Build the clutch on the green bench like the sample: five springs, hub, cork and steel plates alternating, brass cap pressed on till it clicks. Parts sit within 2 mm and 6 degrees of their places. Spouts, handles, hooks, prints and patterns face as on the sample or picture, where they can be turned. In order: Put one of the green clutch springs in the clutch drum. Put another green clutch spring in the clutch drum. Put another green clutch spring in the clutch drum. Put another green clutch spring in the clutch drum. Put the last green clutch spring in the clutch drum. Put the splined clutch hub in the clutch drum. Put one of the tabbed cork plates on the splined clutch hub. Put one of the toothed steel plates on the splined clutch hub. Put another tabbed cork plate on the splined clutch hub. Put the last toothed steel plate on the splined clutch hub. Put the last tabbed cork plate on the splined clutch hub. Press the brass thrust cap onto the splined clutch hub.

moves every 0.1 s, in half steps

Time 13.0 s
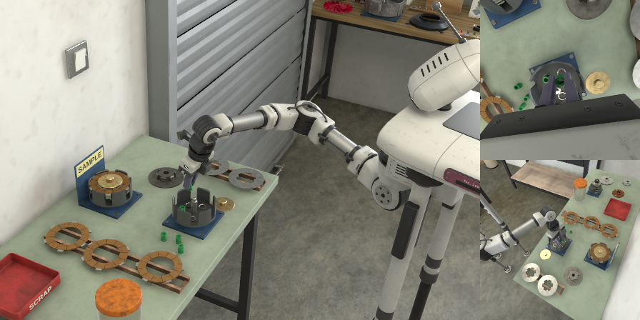C533 R477773631477596515555500584016e567729670

R500556500499500501500
R499560501
R500548500
R500534500
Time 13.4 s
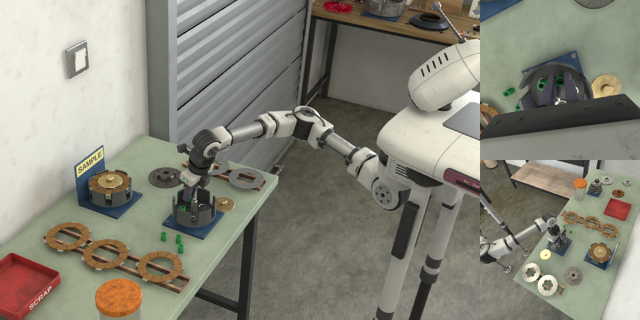C533 R477785631477596515555501584016e567735672

R500520500
R500514500500500500510
R500508500500500500506
hold
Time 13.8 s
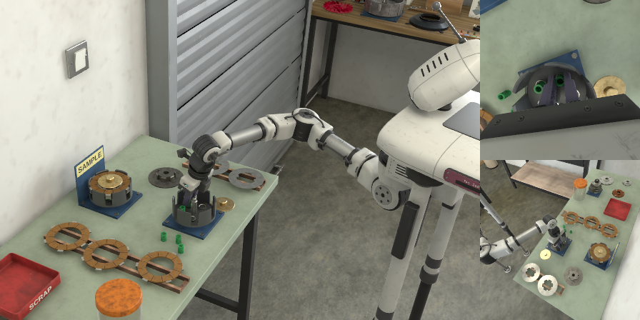C533 R477788631477596515555500584016e567736672

hold
hold
hold
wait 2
R500480500
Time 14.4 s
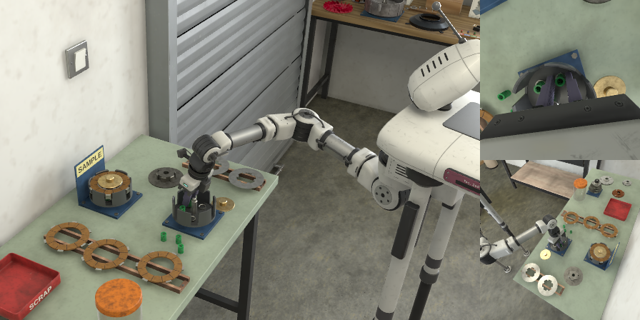C533 R477788631477596515555500584022e567736672

R499456499
R500430497
R498418494500498500507
R487430477499492499500
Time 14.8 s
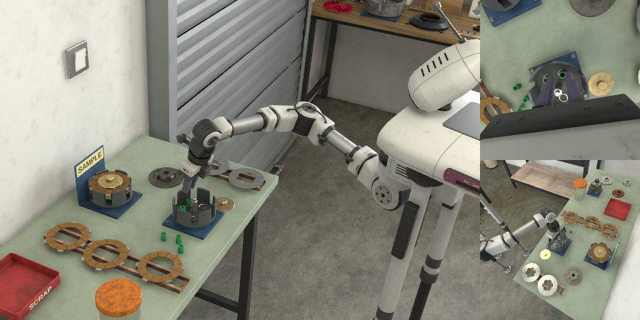C533 R477773630476596514554501584022e567730670

R476454455500486497500
R464486433501480499500
R458510419500474500500
R454524415500472500500
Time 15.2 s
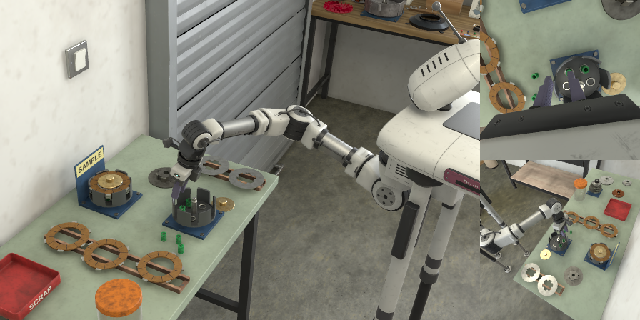C533 R469771615476596510539500592029e559728660

R456532417501474501500
R460540421500476503500
R466548434500478503500
R476550457501486501500
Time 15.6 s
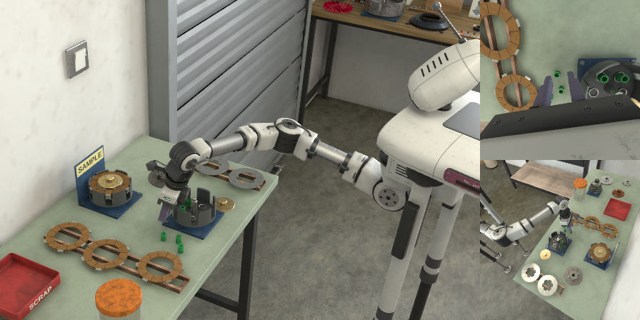C533 R461778600474596507524500597029e551733648

R489542478500494500500
R498524491
hold
hold
hold
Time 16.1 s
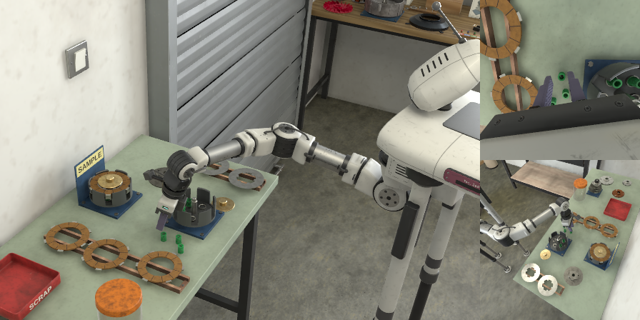C533 R460784597474596506521500598029e549736646

R501514501
R503530500
R501542499
R501544499
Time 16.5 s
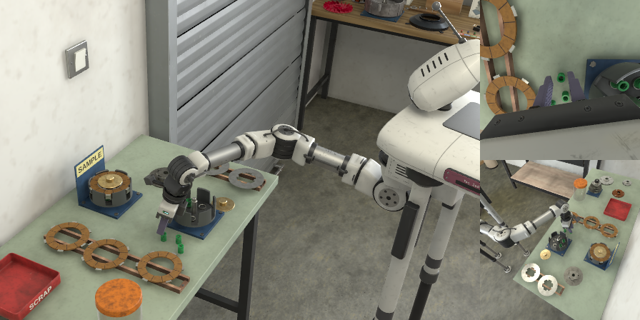C533 R460790597473596506521500598029e549738647

R501534499499498501500e502522509
R500522500e500520506
R500510500500500500500
hold
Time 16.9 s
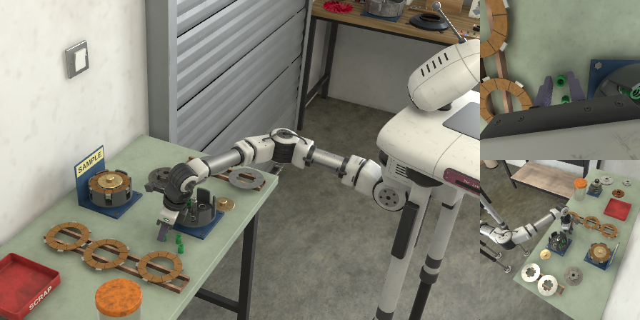C533 R460795597473596505521500598029e549742648

hold
R500500500500500500480
hold
R500500500
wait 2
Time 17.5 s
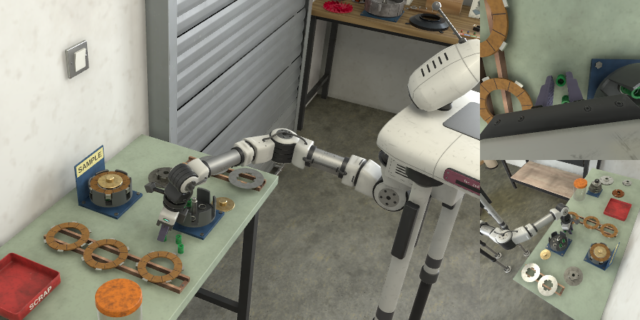C533 R460795597473596505521500598017e549742648

hold
hold
R500500500500500500493
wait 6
R500478500
R501452501
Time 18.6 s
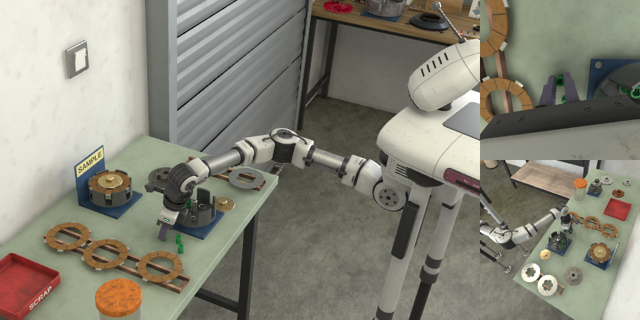C533 R460794597473596505521500598016e549741648

R508424506500502500500
R518410514500504500500
R538414528500508500500
R557428543501512499500
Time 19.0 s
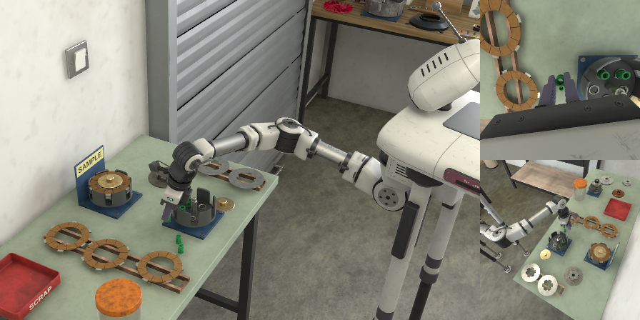C533 R465776600473596506524500597016e552732651

R572450554501514499500
R580468560500516500500
R581484562499518499500
R577496557499516499500
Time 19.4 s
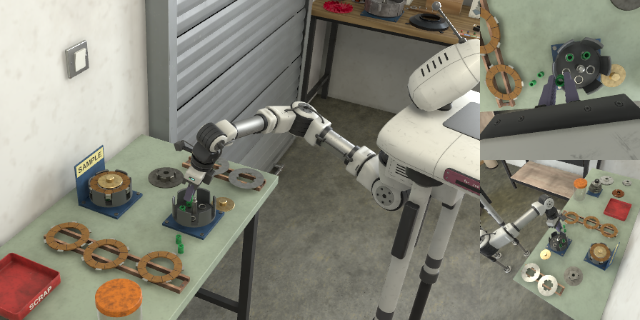C533 R479768611473596509534500594016e564726666

R557512540499512499500
R534526523
R515522511501502499500
hold
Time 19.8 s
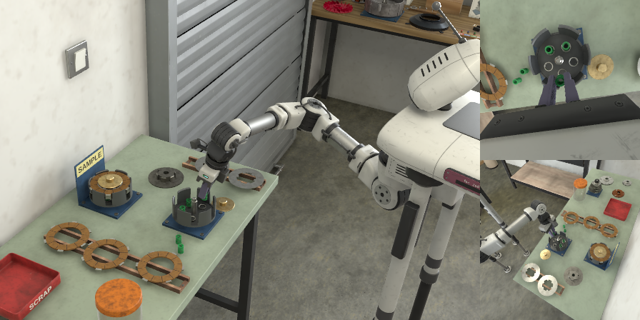C533 R490771619474596511540500592016e571727673

hold
hold
R500520500
R500542500497500500500
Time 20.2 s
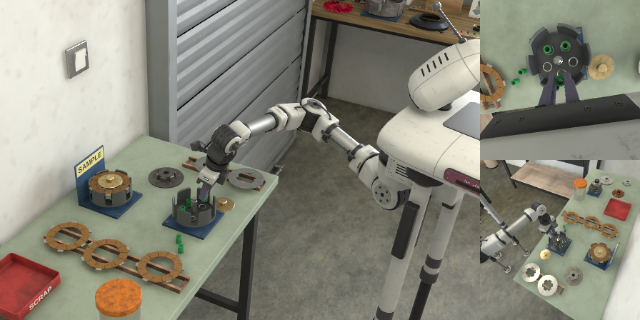C533 R490773619475596511540500591016e571728673

R500556500e498536510
R500560500
R500550500
R500534500
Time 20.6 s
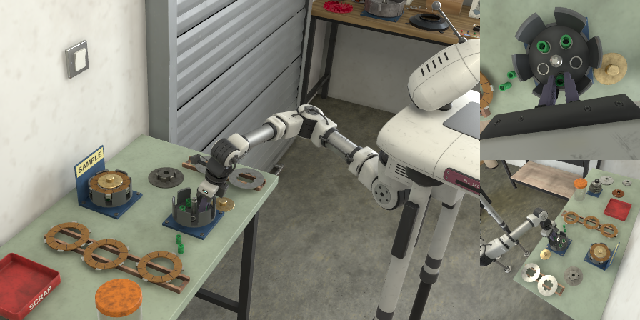C533 R490786619475596510540501591016e571734675

R500520500
R500514500500500500510
R500506500500500500506
R500502500
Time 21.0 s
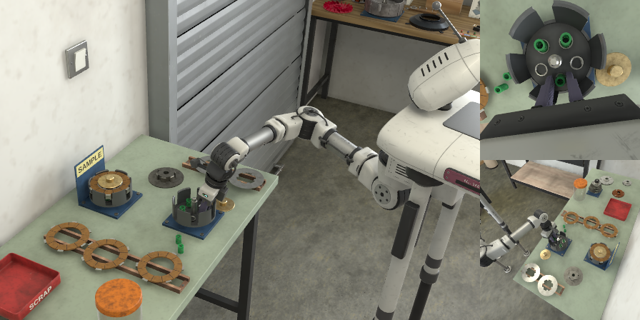C533 R490788619475596510540501591026e570736675

hold
hold
hold
hold
hold
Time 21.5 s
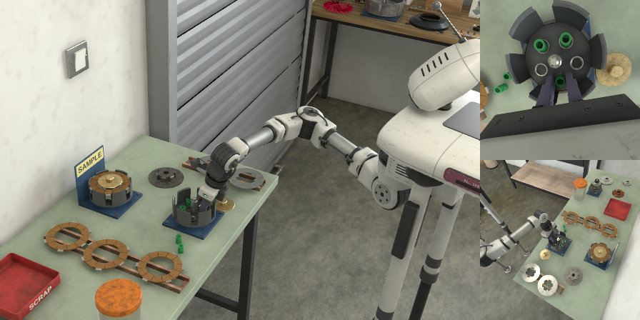C533 R490788619475596510540501591022e570736675

R500478500
R500452500
R499430496500498500500
R496424490500496500507
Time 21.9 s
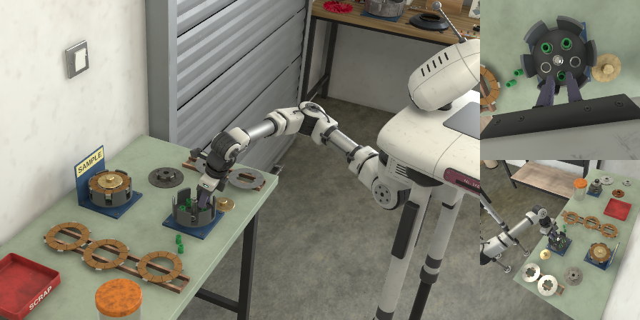C533 R489777618474596510540501592022e571732674

R485442471500486500500
R476470449500476497500
R467498433500468497500
R465514427500464500500
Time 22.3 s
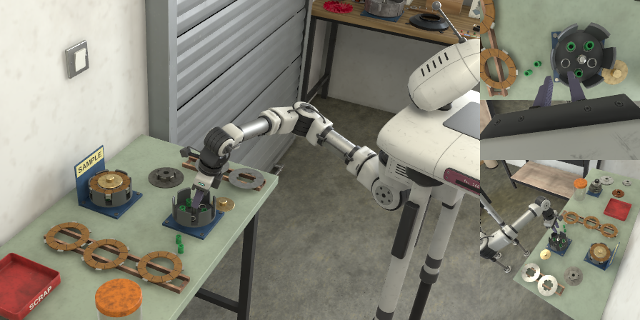C533 R484772607474597505521500598029e565728667

R465524424500464500500
R465526424500464500500
R465530424500464503500
R467536430500468503500
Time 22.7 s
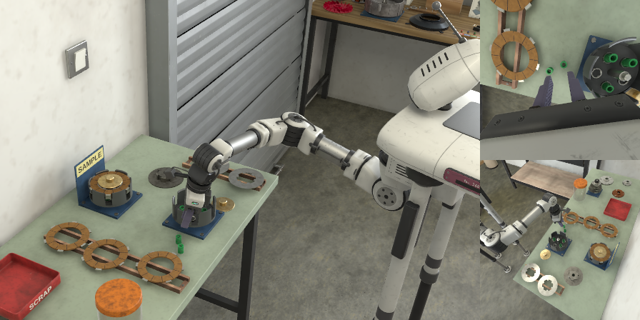C533 R476778590473596498494500600029e556732657

R476540449500476503500
R485536468500484503500
R494522487
R499508496500498500500
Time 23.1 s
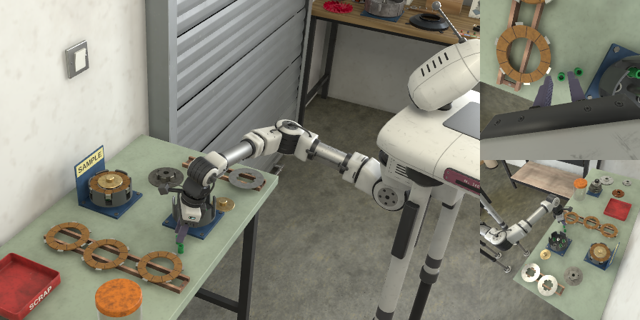C533 R474784584473596496484500599029e552737652

R500500500
hold
hold
hold
R500502500500494497500
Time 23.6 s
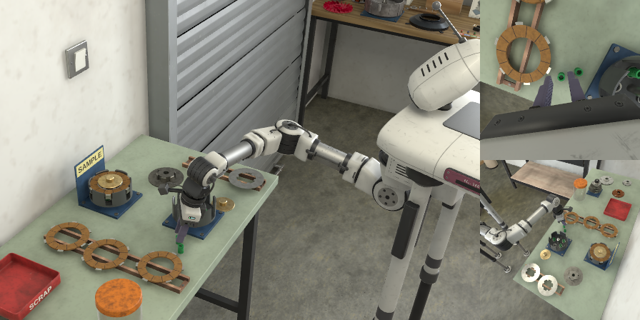C533 R474784584473596496484500599029e552737652

R501508499502484496500
R504514499502474493500
R504518499502470493500
R503530500500472494500
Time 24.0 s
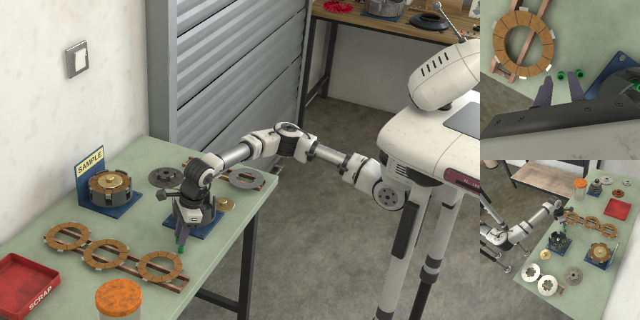C533 R474787584478597492465500594029e551739652

R503542500500478494500
R501540499500488497500e497526500
R501530499e497522500
R500516500
